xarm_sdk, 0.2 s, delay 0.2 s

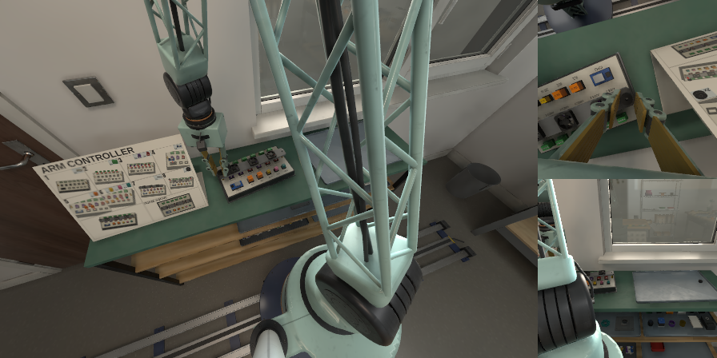R 538 237 926, 0 0 -100, 36 93 0, 31. Base. Camera 49 188 1495, 55 -18 -82, -31 -95 0
arm.set_servo_cartesian([538.2, 236.8, 925.7, -179.9, -0.1, 158.8])
arm.set_gripper_position(151)
base.move(0.0, 0.0, 0.0)

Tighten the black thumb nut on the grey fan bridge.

arm.set_servo_cartesian([538.0, 236.4, 925.9, -179.9, -0.1, 177.5])
arm.set_gripper_position(74)
base.move(0.0, -0.1, 0.0)
